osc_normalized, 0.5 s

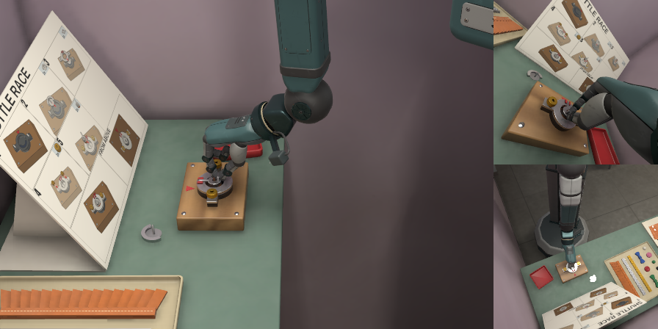R 533 181 62, 23 6 -97, 91 35 24, 0, tips 15 41 123, 17 53 124, 6 44 67. Base. Camera -212 913 861, 54 -59 -60, -75 -65 -4

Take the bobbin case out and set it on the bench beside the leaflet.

[0.003, -0.001, 0.048, 0.000, 0.000, 0.000, 1.00, -0.002, -0.002, 0.006, 0.000, 0.000, 0.000, 0.000, 0.004, -0.018, 0.000, 0.000, 0.000]
